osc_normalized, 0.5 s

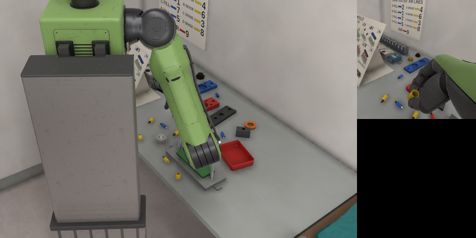R 374 -217 189, 35 32 -88, 85 -51 15, 10, tips 15 33 124, 23 59 126, 7 58 125, -10 43 56. Base. Camera -908 -164 1085, 80 -6 -60, -5 -100 2

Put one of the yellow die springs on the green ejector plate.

[0.005, 0.008, 0.000, 0.000, 0.000, 0.000, 1.00, 0.000, 0.000, 0.000, 0.000, 0.000, 0.000, 0.000, 0.000, 0.000, 0.000, 0.000, 0.000, -0.182, 0.006, -0.098]
